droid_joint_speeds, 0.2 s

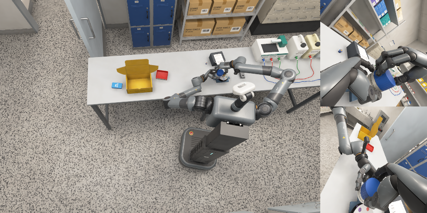R joints 103 54 -101 115 106 -30 -5, 502 42 1068, -1 0 -100, 20 98 0, 49, tips 18 13 124, 26 78 125, 6 77 125, -14 43 56. L joints 5 54 -45 115 10 6 126, 500 49 1027, 2 -100 -3, -99 -3 16, 30, tips 15 -15 123, 27 -80 125, 6 -45 63, -14 -43 56. Torso joints 739. Base. Camera -555 450 2639, 38 3 -93, 17 -98 3

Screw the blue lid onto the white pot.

[0.58, -0.02, -0.85, 0.39, -1.61, 0.58, 2.45, 0.65, 0.000, 0.000, 0.000, 0.000, 0.000, 0.000, 0.000, 0.000, 0.000, 0.000, 0.000, 0.000, 0.00, -0.01, 0.00, 0.01, 0.00, -0.02, 0.00, 0.84, 0.000, 0.000, 0.000, 0.000, 0.000, 0.000, 0.000, 0.000, 0.000, 0.000, 0.000, 0.000, -0.002, 0.000, 0.000, 0.00]
